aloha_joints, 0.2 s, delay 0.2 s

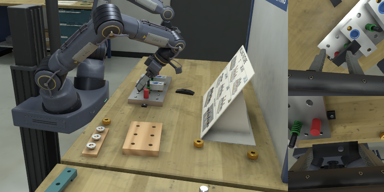R joints -9 50 28 80 -16 97 43, 382 -24 113, -58 -3 -81, 6 -100 0, 100. L joints -49 24 -65 101 2 64 -63, 421 283 143, -1 0 -100, -74 -67 1, 45. Torso joints 449. Base. Camera 695 -1230 559, -23 90 -38, 97 25 1
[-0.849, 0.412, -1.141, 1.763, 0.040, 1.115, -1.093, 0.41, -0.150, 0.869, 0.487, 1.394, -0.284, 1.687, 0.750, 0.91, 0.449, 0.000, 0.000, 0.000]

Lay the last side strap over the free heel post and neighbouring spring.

[-0.848, 0.413, -1.140, 1.763, 0.041, 1.115, -1.094, 0.41, -0.268, 0.849, 0.588, 1.448, -0.553, 1.689, 0.389, 0.79, 0.449, 0.000, 0.000, 0.000]
